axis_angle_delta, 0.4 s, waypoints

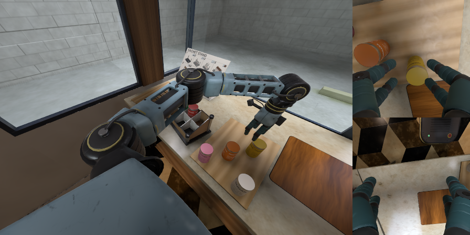R 343 -329 333, 0 0 -100, 0 100 0, 112, tips 19 -66 131, 19 66 131, -19 66 131, -19 -66 131. L 567 129 148, -1 1 -100, 100 -4 -1, 49, tips 19 33 130, 19 -32 131, -19 -33 131, -19 33 131. Base. Head 55 45. Camera 100 66 560, 40 58 -71, 82 -57 0

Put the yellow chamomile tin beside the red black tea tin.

right position: 0.0 0.0 0.0; rotation: 0.99 -0.15 0.06 0.1
left position: 1.2 -4.0 -3.0; rotation: -0.33 -0.94 0.01 0.8; gripper: 5.0; thumb: 0.0 -0.1 0.0; index: 0.0 0.1 0.0; middle: 0.0 0.0 0.0; ring: 0.0 -0.1 0.0
base: 0.0 0.0 0.0
